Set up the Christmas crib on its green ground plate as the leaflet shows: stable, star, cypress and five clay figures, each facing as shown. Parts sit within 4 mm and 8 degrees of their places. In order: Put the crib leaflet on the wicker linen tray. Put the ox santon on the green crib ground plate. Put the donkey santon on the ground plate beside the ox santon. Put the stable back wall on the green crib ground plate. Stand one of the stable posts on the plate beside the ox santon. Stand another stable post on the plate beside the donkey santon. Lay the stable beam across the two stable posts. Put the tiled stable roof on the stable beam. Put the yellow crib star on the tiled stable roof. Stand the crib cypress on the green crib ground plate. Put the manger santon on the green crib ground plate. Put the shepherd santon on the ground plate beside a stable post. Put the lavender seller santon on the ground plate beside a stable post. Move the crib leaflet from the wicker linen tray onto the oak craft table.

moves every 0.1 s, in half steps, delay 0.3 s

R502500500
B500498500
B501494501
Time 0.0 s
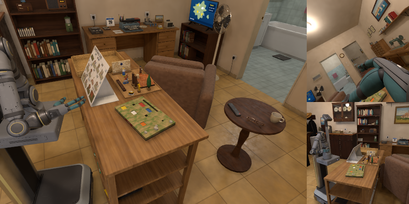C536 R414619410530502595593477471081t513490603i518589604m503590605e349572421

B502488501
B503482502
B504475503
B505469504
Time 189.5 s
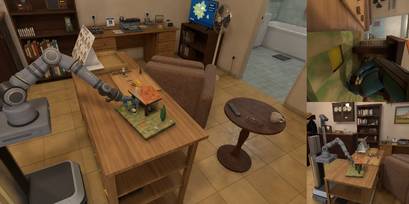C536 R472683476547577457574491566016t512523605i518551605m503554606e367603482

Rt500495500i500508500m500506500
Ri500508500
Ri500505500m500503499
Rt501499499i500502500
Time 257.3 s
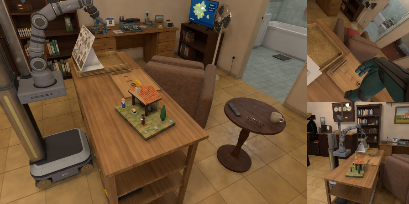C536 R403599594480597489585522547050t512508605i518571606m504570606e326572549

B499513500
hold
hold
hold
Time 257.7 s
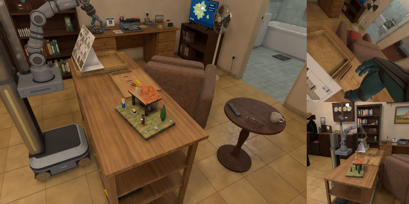C536 R394599610481597489586522547050t512508605i518571606m504570606e317572564

hold
R493500512
R486502527
R473502550
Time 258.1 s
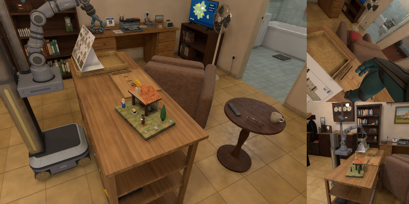C536 R394599610480597489586522547050t512508605i518571606m504570606e317572565

R464504568
R453506587
R448506599
R443506608
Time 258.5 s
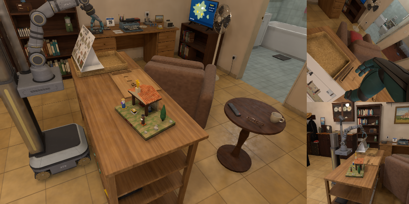C536 R392599613480597489586522547050t512508605i518571606m504570606e316572565

R441506612
R441506610
R442506604
R450506591
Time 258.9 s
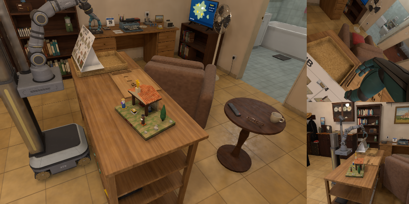C536 R384600628480597489586522547050t512508605i518571606m504570606e317573569

R457506579
R466504562
R473502548
R484502529
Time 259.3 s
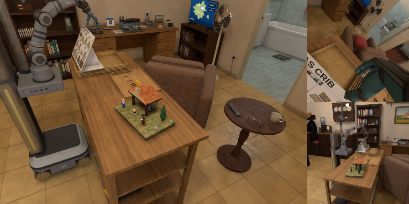C536 R375601645480597489586523547050t512508605i518571606m504570606e318576576

R493500514
hold
hold
hold
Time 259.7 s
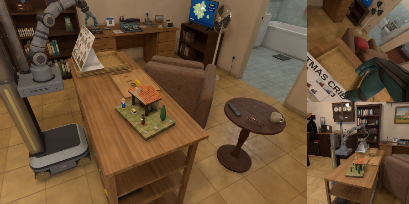C536 R370602654480597489586522547050t512508605i518571606m504570606e319578582

hold
hold
R502498498
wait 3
R495512490493502512500t500502500i500499500m500499500
R489528483488502525500t501509499i500496499m500497499
R483544481484500533500t500503500i500498500m500498500
R481554481482500533500t500505500i500494500m500493500
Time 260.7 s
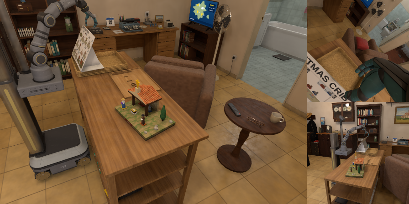C536 R370602654480597489586522547050t512508605i518571606m504570606e320579582

R479556483484500529500t500504500i500495500m500490500
R479554485487500523500t500507500i500493500m500493500
R479546487491500515500t500504500i500495500m500495500
R483534489497500508500t500504500i500495500m500495500
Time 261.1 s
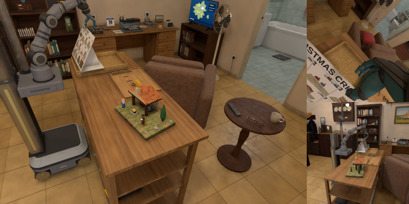C536 R367607652467593482582537544041t513513605i518567605m504567605e322581584

R490520493t500504500i500495500
R496510494i500498500m500499500
Rt501512497i500492498m500496499
Rt500501500i500498500m500498500
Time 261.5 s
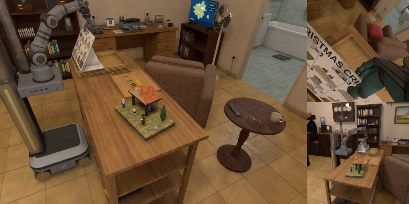C536 R363615650458588477577548542027t513519605i518560605m504558605e323580584

Rt499503500i500496500m500495500
Rt499500501i500498501m500496500
Rt499503500i500496500m500495500
Rt500504500i500495500m500495500
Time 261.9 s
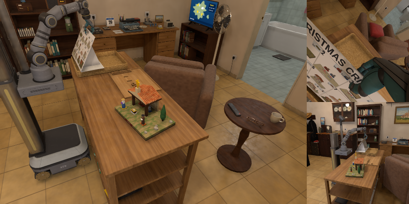C536 R363616649457587477577548542014t514527603i518553604m504554605e322580583

Rt500504500i500495500m500496500
Rt500504500i500495500m500495500
Rt500504500i500495500m499500500
Rt500504500i500494500m500501500
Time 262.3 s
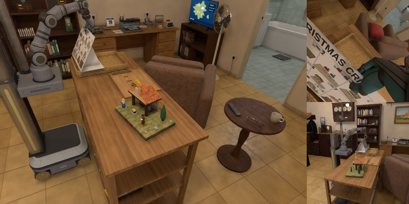C536 R363616649457588477577548542009t513528604i518550605m504549605e322579583

Rt500504500i500497500
Rt500504499i499495498m500497499
Rt502516493i498486493m500493497
Rt504527485i498481489m501490495
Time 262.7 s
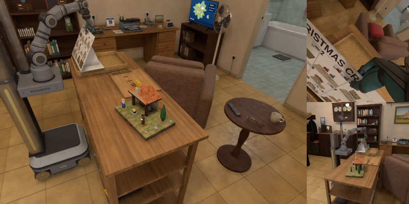C536 R363617649457588477577548542002t513532604i518546606m503547605e322580583

Rt505531482i499479487m501491495
Ri500478488m500490495
hold
hold
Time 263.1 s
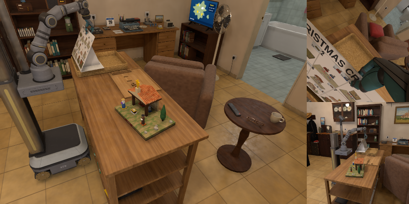C536 R363617649457587477577548541000t512534604i516544605m504545604e322580583

hold
R494488494502500496500
R481478489505500492500
R463468478509500483500
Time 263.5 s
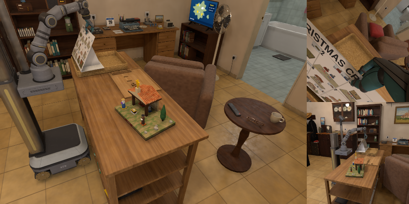C536 R363617649457588477577548542000t513535604i517544605m501544604e322579583

R444462467513500477500
R431460460516500471500t504529484
R429458456516500469500
R445450455514500475500
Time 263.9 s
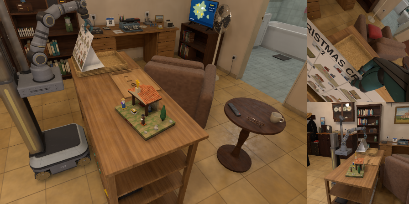C536 R360614648461590479579544543000t513535604i517544605m501544604e319577579

R467444452509500481500
R498452440
R523468424502502496500
R538482409
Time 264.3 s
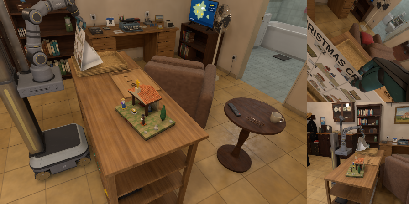C536 R350608642476596487585527546000t513535604i517544605m501544604e306570565

R546490403
R548494401
R550496401
R550496401500502500500t503529483m503490495
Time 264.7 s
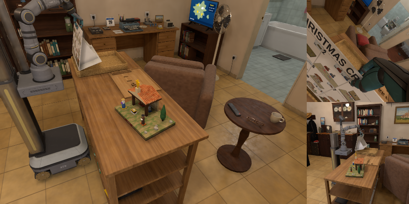C536 R352603632480597489586523546000t513535604i517544605m501544604e300569557

R550496399
R550496401
R548498401
R550498401
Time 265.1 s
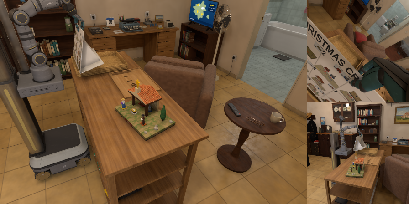C536 R359602616480597490586523545000t513534604i517544605m501544604e295570551

R548498401
R550498401500502500500
R550498401
R550498401
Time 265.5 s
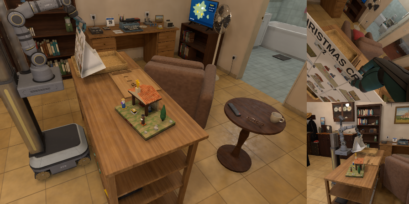C536 R366602601480597490586522545000t513535604i517544605m501544605e293570548

R548498401498502500500
R548500401498502500500
R548500401
R548500401t502529484m503490494
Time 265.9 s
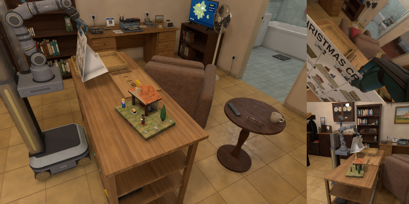C536 R374602585480597491587522544000t513535604i517544605m501544604e292570546

R548502401500502500500
R548506403
R548514405
R546530409
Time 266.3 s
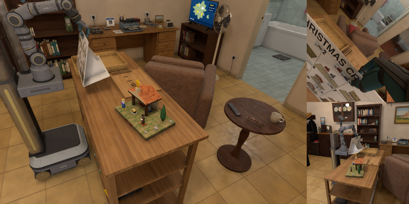C536 R381602570479597490587523544000t512535604i517544605m501544604e295570547

R541546417498502500500
R532562436
R521572457
R512568475500502498500
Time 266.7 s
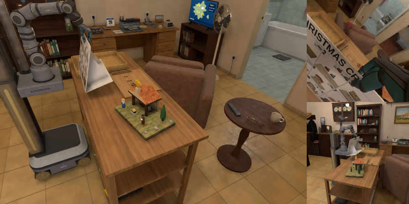C536 R389604555479597491587523543000t512534604i517544605m501544604e301570550

R505556488
R502536496
hold
hold
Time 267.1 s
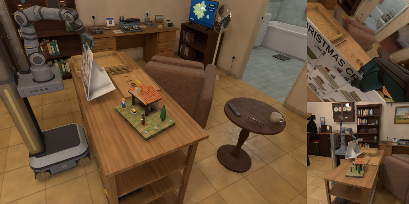C536 R393615546479597490588523542000t512534604i517544605m501543604e305570552

hold
R502498500
hold
R502498500
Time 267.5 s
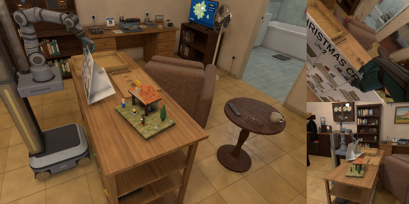C536 R393620545480597491588522542000t512534604i517544605m501543604e304570551

R500506500t501529483m503489493
R502514500
R508520502500496502500i498477487m502490494
R516524503502494502500m500491495
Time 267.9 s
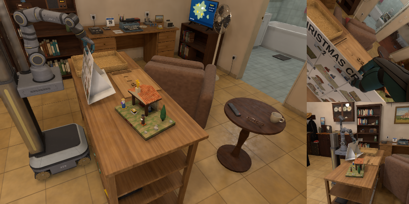C536 R393620545480597490588522542000t512534604i517544605m501543604e304570551

R520524505500494504500
R525522508498496508500i498478488m502489494
R533518514495500514500m503488493
R543518519491500521500
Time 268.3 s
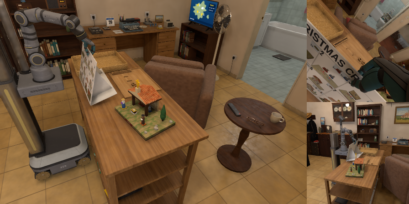C536 R394622546479597490587523543000t512534604i518543605m503544604e306570552

R550520523489500523500t502529484m501489494
R552522523490500525500
R548522523489500523500
R543522521489500521500e580540537
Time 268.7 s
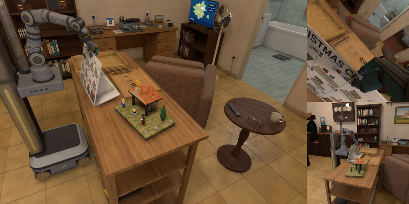C536 R398626547473596488585529544000t511534604i517543605m504544604e314571557

R537520518491500519500
R531518514493500514500
R523514509497500510500
R514512507498500506500
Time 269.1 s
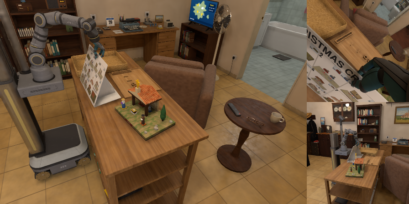C536 R405629550461591483581542542000t511534604i517543605m502544604e328576563

hold
R504504502
hold
hold
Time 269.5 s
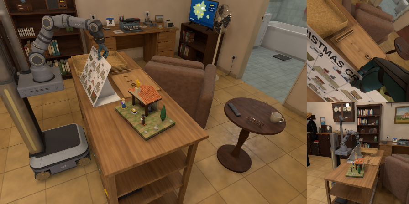C536 R409631552455587480577549540000t511534604i517543605m502544604e335581566

hold
Rt501516493i499489495m502494497
Rt500501500i500501500m500499500
Rt500499500m500501500
R500502500t500499500i501502500m499502500
Rt500499500i500502500m499502500
Rt500498500i500503500m499503500
